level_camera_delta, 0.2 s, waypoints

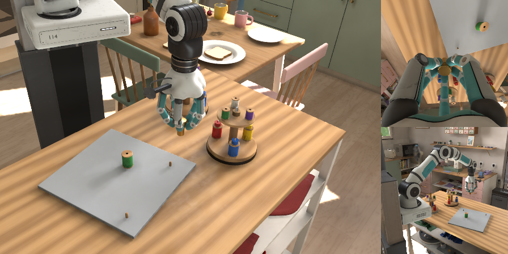R 3 539 758, -1 100 0, 20 0 98, 24, tips 0 -20 145, 20 -7 146, 12 16 146, -11 16 146, -18 -6 147. Base. Camera 754, 3 59 81, 100 -5 0

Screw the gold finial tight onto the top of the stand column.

R528492529501481499485t500509495i486504493m489488492r509488492l516507491 B500500500
